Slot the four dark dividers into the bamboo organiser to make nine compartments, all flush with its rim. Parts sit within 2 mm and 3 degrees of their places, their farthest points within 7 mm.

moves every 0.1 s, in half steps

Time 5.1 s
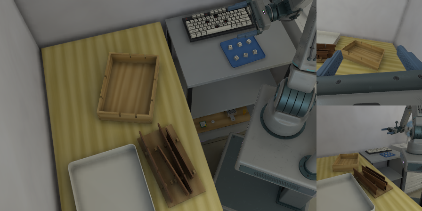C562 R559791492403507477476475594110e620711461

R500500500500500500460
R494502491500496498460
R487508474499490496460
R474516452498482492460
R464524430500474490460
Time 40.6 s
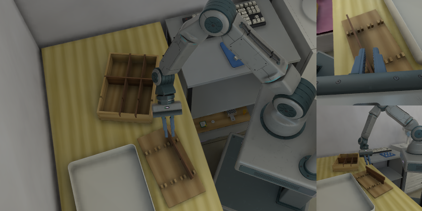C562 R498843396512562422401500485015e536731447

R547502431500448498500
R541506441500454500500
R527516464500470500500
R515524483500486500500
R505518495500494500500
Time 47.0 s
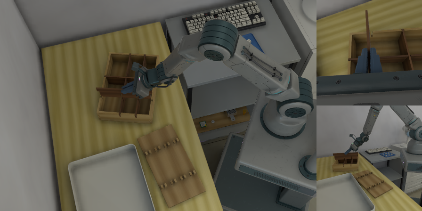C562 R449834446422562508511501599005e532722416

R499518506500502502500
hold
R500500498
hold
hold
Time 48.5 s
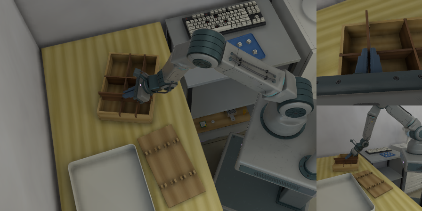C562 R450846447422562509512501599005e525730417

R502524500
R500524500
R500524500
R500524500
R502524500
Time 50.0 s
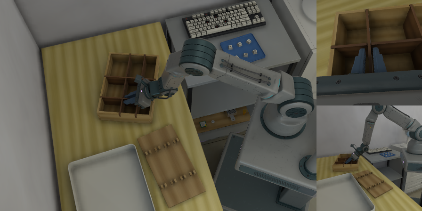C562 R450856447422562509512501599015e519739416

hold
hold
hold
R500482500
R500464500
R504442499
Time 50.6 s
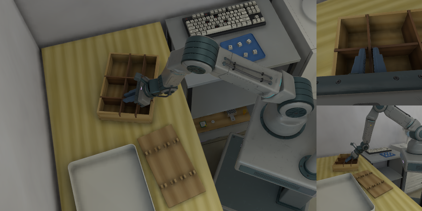C562 R450852447422562509512501599015e521736416

R508428498500500500540
R518414496500500500540
R529408492500500500540
R535410489500500500520
R533420489
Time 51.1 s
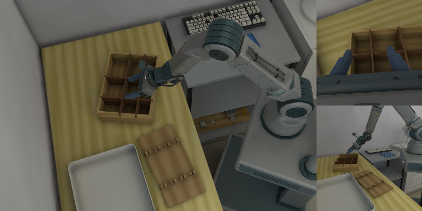C562 R456828445422562509512501599070e536718414

R525440493
R516460497
R508482498
hold
R500500500
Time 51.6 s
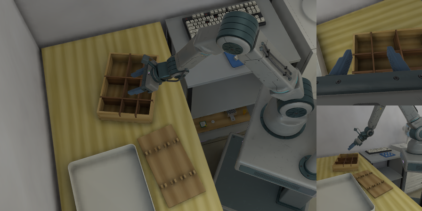C562 R459821444422562509512500599070e545710414

hold
hold
hold
hold
hold
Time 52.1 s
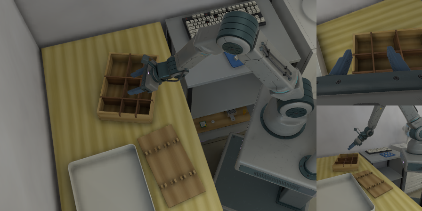C562 R459821444422562509512501599070e545710414

hold
hold
hold
hold
hold
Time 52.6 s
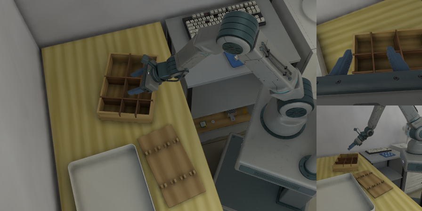C562 R459821444422562509512501599070e545710414

done
